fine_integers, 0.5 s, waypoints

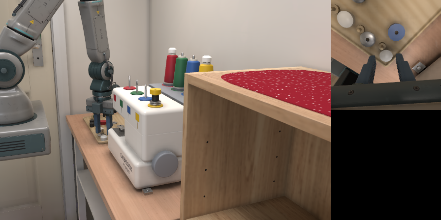R 367 49 745, 0 0 -100, 71 -70 0, 36. Camera 114 -1116 1160, 38 88 -27, 92 -39 2
36699,4907,74476,28942,12117,43,3611

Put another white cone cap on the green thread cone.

36754,4880,72572,28942,12108,38,3611
